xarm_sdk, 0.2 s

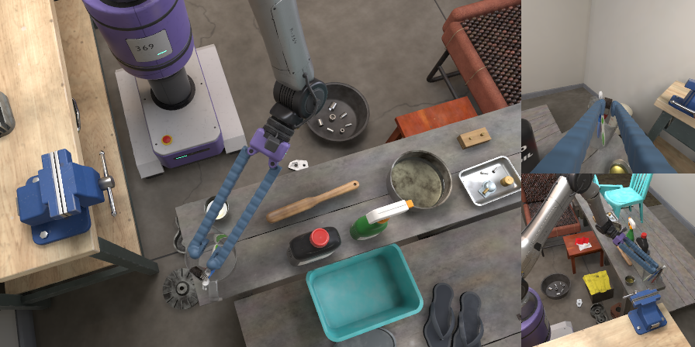R 842 17 872, 56 -70 -44, -74 -66 11, 19. Camera 1000 100 1793, -31 9 -95, 30 95 -1
arm.set_servo_cartesian([842.1, 17.3, 872.4, 166.4, -62.9, -36.1])
arm.set_gripper_position(86)

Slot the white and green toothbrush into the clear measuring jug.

arm.set_servo_cartesian([833.9, 28.4, 907.3, 166.7, -62.9, -36.3])
arm.set_gripper_position(247)
